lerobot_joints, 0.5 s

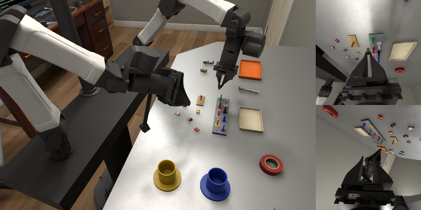R joints 37 -7 141 -18 85 -21, 388 -57 953, 66 61 -43, -74 60 -29, 28. L joints 17 43 64 72 71 -70, 474 159 886, -9 -31 -95, 99 4 -11, 7. Camera 517 -544 1389, -31 68 -66, 93 36 -6
{"right_j1.pos": 36.6, "right_j2.pos": -7.3, "right_j3.pos": 141.0, "right_j4.pos": -18.0, "right_j5.pos": 84.7, "right_j6.pos": -21.3, "right_grip.pos": 37, "left_j1.pos": 16.8, "left_j2.pos": 43.3, "left_j3.pos": 64.4, "left_j4.pos": 72.3, "left_j5.pos": 71.3, "left_j6.pos": -69.9, "left_grip.pos": 9}

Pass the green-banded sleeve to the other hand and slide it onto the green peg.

{"right_j1.pos": 36.6, "right_j2.pos": -7.3, "right_j3.pos": 141.0, "right_j4.pos": -18.0, "right_j5.pos": 84.7, "right_j6.pos": -21.3, "right_grip.pos": 37, "left_j1.pos": 17.1, "left_j2.pos": 39.5, "left_j3.pos": 74.9, "left_j4.pos": 59.1, "left_j5.pos": 72.5, "left_j6.pos": -67.8, "left_grip.pos": 3}
